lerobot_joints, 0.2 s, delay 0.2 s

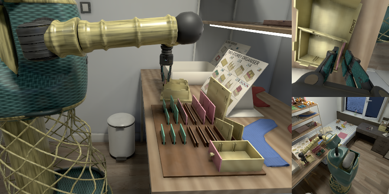R joints 96 10 78 98 94 79 14, 650 193 93, 1 -1 -100, -96 29 -1, 22. Torso joints 604. Base. Camera 299 -1027 460, 17 91 -37, 98 -18 1
{"j1.pos": 95.7, "j2.pos": 9.8, "j3.pos": 78.3, "j4.pos": 97.8, "j5.pos": 93.7, "j6.pos": 79.1, "j7.pos": 14.2, "grip.pos": 20, "t1.pos": 604.4, "forward.pos": 0.0, "left.pos": 0.0, "turn_left.pos": 0.0}

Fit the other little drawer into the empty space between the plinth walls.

{"j1.pos": 97.3, "j2.pos": 19.6, "j3.pos": 78.7, "j4.pos": 105.8, "j5.pos": 93.7, "j6.pos": 80.0, "j7.pos": 11.0, "grip.pos": 20, "t1.pos": 604.9, "forward.pos": 0.0, "left.pos": 0.0, "turn_left.pos": 0.0}
